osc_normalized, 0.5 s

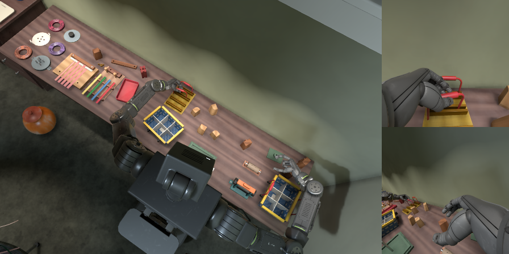R 470 -330 262, -21 79 -57, 96 26 0, 46, tips 13 10 105, 20 69 106, 5 69 106, -8 34 55, -18 33 50. L 617 329 102, 19 -68 -71, -96 -27 0, 7, tips 12 -29 104, 20 -48 105, 4 -48 105, -8 -34 52, -17 -33 47. Base. Camera -28 -17 1370, 35 12 -93, 54 -84 10

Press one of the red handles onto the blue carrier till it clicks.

[0.000, 0.000, 0.000, 0.000, 0.000, 0.000, -0.15, 0.000, 0.000, 0.000, 0.000, 0.000, 0.000, 0.000, 0.000, 0.000, 0.000, 0.000, 0.000, 0.000, 0.000, 0.000, -0.095, -0.073, 0.455, 0.003, 0.002, -0.270, 1.00, 0.000, 0.000, 0.000, 0.000, 0.000, 0.000, 0.000, 0.000, 0.000, 0.001, 0.002, -0.021, -0.005, -0.007, -0.019, 0.000, 0.000, 0.000]
